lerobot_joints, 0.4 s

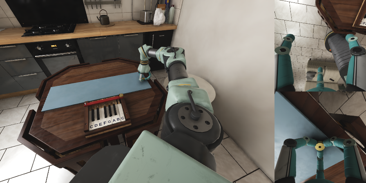R joints 87 71 -106 49 -105 90 -27, 425 -690 758, 0 0 -100, -92 40 0, 19, tips 0 -18 132, 15 8 132, -15 8 132. L joints 122 24 -100 78 -105 124 -80, 524 136 1081, 0 0 -100, 0 -100 0, 142, tips 0 82 147, 71 -41 147, -71 -41 147. Torso joints 253. Base. Head -56 43. Camera 72 -71 1293, 41 -61 -68, -83 -56 0
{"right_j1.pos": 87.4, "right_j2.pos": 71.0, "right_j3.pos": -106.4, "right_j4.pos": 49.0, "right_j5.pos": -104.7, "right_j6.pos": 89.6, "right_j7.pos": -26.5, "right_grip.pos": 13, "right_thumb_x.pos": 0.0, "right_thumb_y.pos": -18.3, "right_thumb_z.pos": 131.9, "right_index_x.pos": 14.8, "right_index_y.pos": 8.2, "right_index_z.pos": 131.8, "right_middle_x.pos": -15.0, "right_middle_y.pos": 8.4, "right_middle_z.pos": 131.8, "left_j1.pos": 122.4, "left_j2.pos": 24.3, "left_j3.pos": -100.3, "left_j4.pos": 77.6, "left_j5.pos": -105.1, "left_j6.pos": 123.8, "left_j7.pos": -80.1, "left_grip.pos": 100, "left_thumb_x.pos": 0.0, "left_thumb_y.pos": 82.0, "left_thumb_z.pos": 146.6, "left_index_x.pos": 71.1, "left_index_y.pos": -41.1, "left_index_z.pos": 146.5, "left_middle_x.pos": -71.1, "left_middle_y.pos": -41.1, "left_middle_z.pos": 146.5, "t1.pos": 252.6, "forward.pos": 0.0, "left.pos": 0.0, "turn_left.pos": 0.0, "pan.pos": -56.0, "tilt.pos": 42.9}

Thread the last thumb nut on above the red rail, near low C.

{"right_j1.pos": 88.3, "right_j2.pos": 71.4, "right_j3.pos": -106.4, "right_j4.pos": 49.6, "right_j5.pos": -105.2, "right_j6.pos": 90.3, "right_j7.pos": -26.7, "right_grip.pos": 3, "right_thumb_x.pos": 0.0, "right_thumb_y.pos": -12.7, "right_thumb_z.pos": 128.8, "right_index_x.pos": 7.4, "right_index_y.pos": 3.9, "right_index_z.pos": 127.0, "right_middle_x.pos": -7.8, "right_middle_y.pos": 3.8, "right_middle_z.pos": 127.3, "left_j1.pos": 122.4, "left_j2.pos": 24.3, "left_j3.pos": -100.3, "left_j4.pos": 77.6, "left_j5.pos": -105.1, "left_j6.pos": 123.8, "left_j7.pos": -80.1, "left_grip.pos": 100, "left_thumb_x.pos": 0.0, "left_thumb_y.pos": 82.0, "left_thumb_z.pos": 146.6, "left_index_x.pos": 71.1, "left_index_y.pos": -41.1, "left_index_z.pos": 146.5, "left_middle_x.pos": -71.1, "left_middle_y.pos": -41.1, "left_middle_z.pos": 146.5, "t1.pos": 252.6, "forward.pos": -0.1, "left.pos": -0.1, "turn_left.pos": 0.0, "pan.pos": -56.0, "tilt.pos": 42.9}
